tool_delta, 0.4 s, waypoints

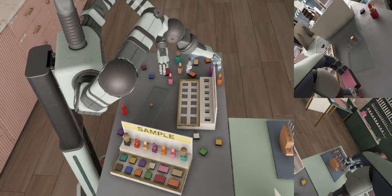R 118 671 759, 0 100 0, 99 0 17, 81, tips 13 -10 103, 18 89 104, 3 90 105, -11 90 102. L -26 1019 1160, -1 100 0, -9 0 100, 39, tips 13 -12 104, 20 -64 105, 6 -65 105, -8 -35 47. Base. Camera 1120, -8 72 69, 99 10 0

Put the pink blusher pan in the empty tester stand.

R499500500500500500500 L458415498500500508485t501488498i499506499m500506499r500500500 B500500500
